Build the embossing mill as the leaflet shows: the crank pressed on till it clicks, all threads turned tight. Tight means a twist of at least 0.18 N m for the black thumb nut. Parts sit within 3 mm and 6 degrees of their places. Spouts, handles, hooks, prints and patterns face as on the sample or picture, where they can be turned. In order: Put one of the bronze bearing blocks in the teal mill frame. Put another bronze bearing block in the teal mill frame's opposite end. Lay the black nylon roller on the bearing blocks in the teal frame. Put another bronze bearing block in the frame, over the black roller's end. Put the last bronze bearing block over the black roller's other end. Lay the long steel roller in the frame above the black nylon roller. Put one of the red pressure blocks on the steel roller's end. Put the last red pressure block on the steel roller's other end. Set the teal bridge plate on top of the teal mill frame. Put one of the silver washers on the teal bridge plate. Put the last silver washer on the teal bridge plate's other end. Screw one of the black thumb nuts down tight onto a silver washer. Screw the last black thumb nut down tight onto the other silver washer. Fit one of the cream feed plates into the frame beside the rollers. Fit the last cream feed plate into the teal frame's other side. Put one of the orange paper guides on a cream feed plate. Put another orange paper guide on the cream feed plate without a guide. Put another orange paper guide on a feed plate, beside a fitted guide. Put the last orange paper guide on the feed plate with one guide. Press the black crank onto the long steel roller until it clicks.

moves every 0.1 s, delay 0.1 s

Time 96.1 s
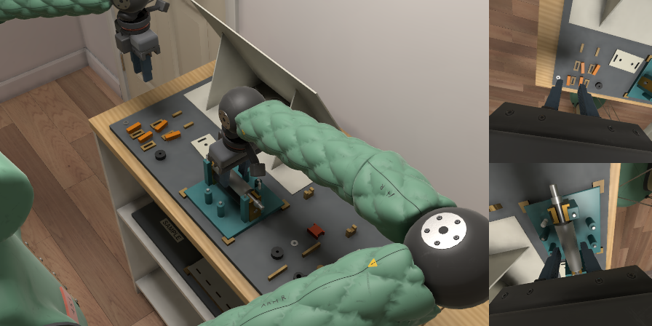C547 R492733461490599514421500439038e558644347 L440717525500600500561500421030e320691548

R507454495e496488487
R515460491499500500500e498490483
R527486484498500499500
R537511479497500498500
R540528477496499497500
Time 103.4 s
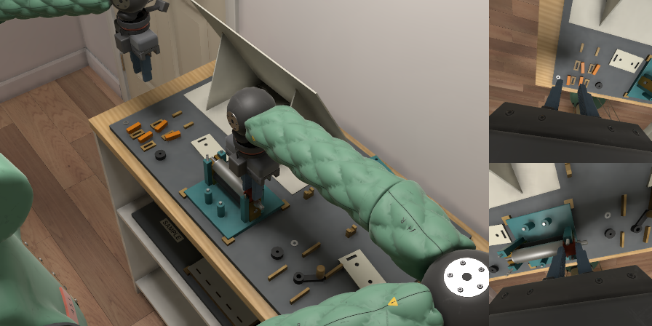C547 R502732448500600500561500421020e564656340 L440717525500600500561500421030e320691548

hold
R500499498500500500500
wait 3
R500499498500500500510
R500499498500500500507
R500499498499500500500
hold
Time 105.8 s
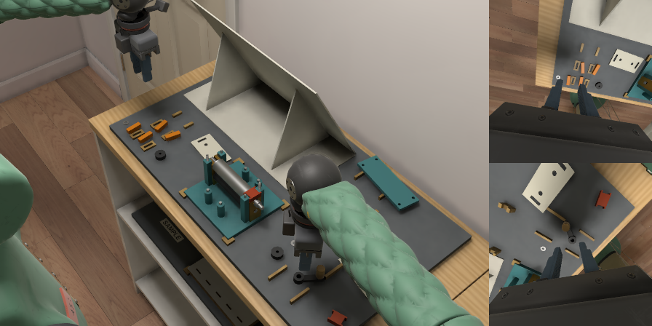C547 R527736409500600500487500401034e563661291 L440717525500600500561500421030e320691548

R527515458500525500500e489517454
R522514464500521500500
R518513470500518500500
R512512480499512500500
R508510488499507500500
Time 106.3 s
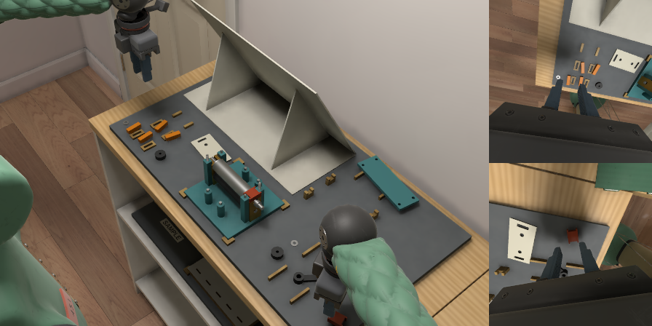C547 R539745390500600501450500413034e558671268 L440717525500600500561500421030e319691547

R503506495
hold
hold
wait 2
R500499498
hold
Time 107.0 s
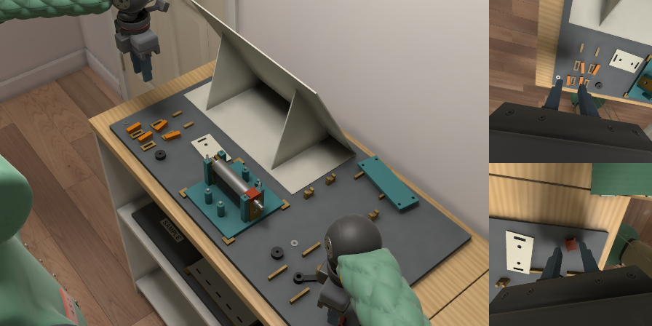C547 R541747388500600500447500415034e557673265 L440717525500600500561500421030e320691548

hold
hold
R500503498500502499500
R500507497500503499500
R499508497
R499506498
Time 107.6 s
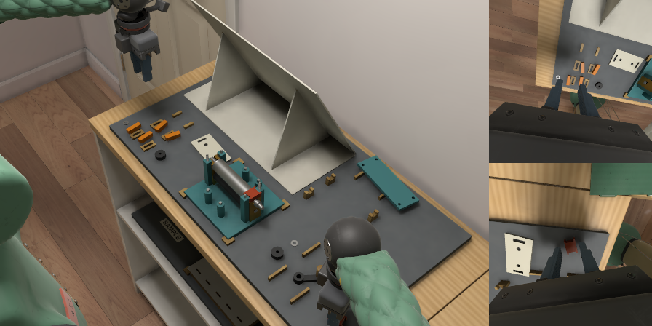C547 R541749388501600500445500417034e557674265 L440717525500600500561500421030e320691548

R500504499
R500502499
hold
hold
R499499499501500500466
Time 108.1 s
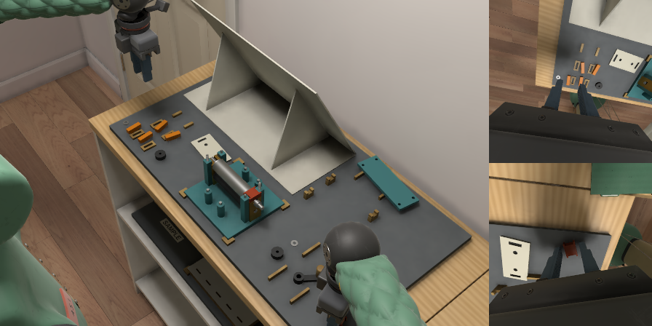C547 R541751388501600500445500417034e557675265 L440717525500600500561500421030e320691548

hold
hold
hold
hold
hold
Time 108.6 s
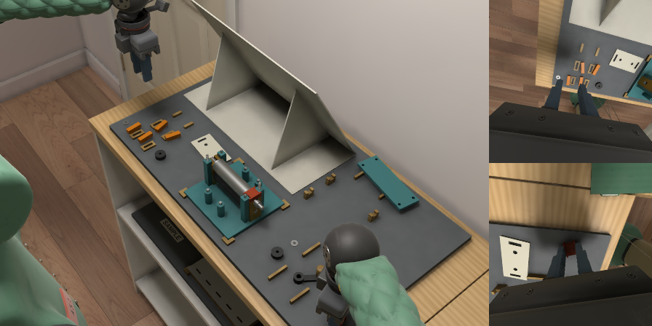C547 R541751388501600500445501417020e557675264 L440717525500600500561500421030e320691548

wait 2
R497490503500498500500
R493482509500495501500e504488515
R485478521500490501500e508481529
R477479532500486501500
R472480541500483501500
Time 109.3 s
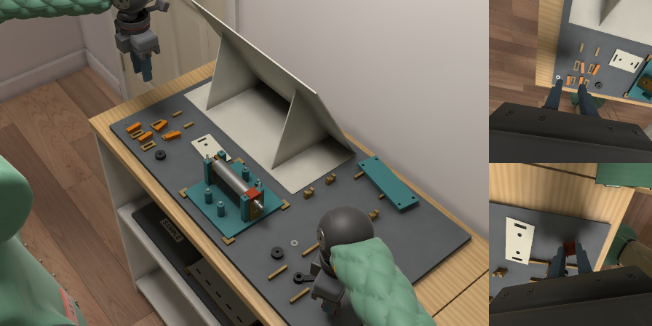C547 R536744394500600500453500412020e558670269 L440717525500600500561500421030e320691548

R470481544501482502500e513481557
R469481544501482502500e511482558
R468480543501482501500e508482558
R469482542501482501500e506486558
R470481544502482502500e504488557
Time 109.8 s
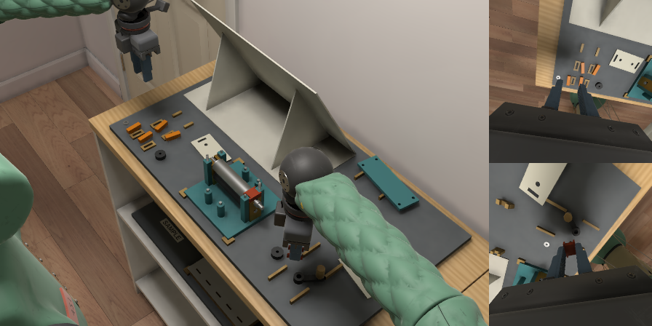C547 R521735417498600500484500401020e564660297 L440717525500600500561500421030e320691548

R469481544502482502500e502491558
R470482543502482502500e500492555
R470482543502482501500e498494556
R469481543501482501500e496495557
R469482543501482501500e494496557
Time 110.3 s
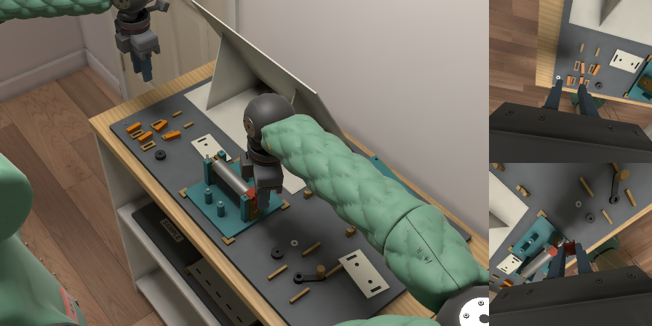C547 R505726441495600501517502401020e564653326 L440717525500600500561500421030e320691548

R470482543502482502500e492497554
R470481543503482502500e490499553
R470482543502482501500e489502554
R471490541502483501500e488506553
R472501539502484501500e489511550
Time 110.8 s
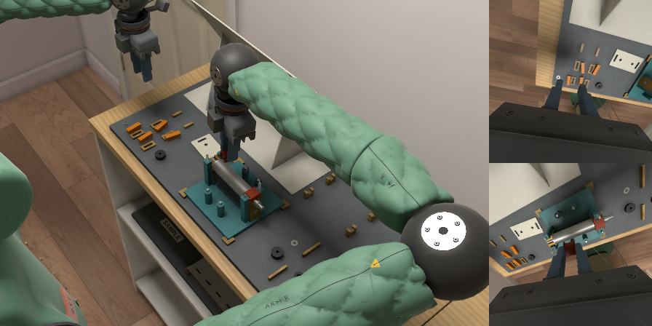C547 R489717464492600501548505412020e559650353 L440717525500600500561500421030e320691548

R482517525502488501500e494517536
R493527510502493500500e501521520
R499526500e504519510
R500519498e502513508
R499509498
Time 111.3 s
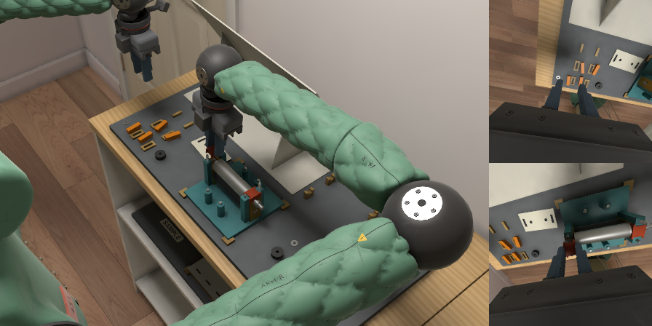C547 R482727474491600502561507421020e557656368 L440717525500600500561500421030e320691548

hold
hold
hold
hold
hold
R500499499
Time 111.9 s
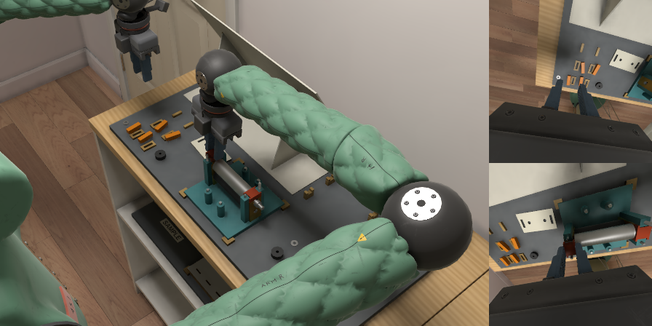C547 R482729474491600502561507421020e557657368 L440717525500600500561500421030e320691548

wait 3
R500499499
R500500499
R500501500500501500500
R500501500
R500500500
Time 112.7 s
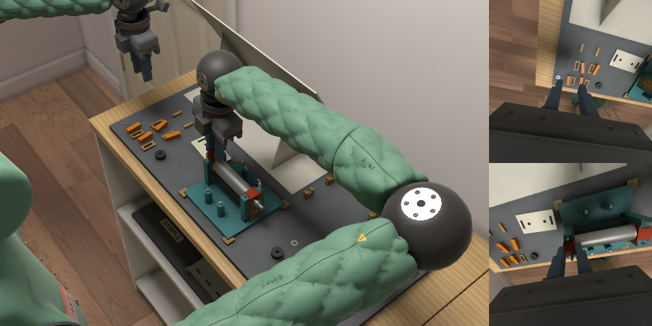C547 R482730474491600502560507420020e557658369 L440717525500600500561500421030e320691548

R500500501
R499500501500500499500
R499501501499500496500
R499501500500500494500
R499502500501500494500
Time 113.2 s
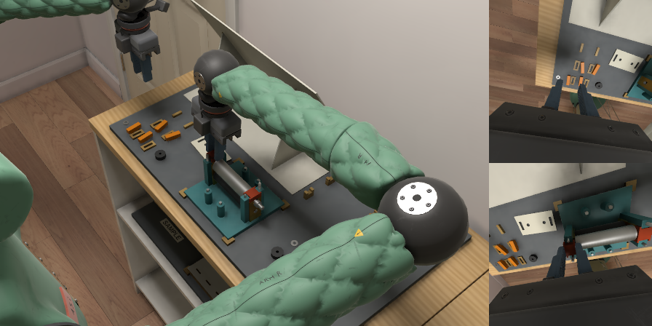C547 R482730474496600500561502420020e555656372 L440717525500600500561500421030e320691548

R499502500501500496500
R500502499500501498500
R500502499500501499500
hold
hold
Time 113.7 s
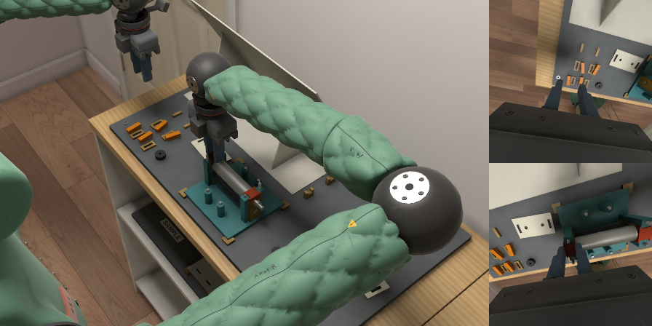C547 R482732474500600500560500420020e554655373 L440717525500600500561500421030e320691548

R500499499501500500510
R500498499501500500507
hold
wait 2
R499498499
hold
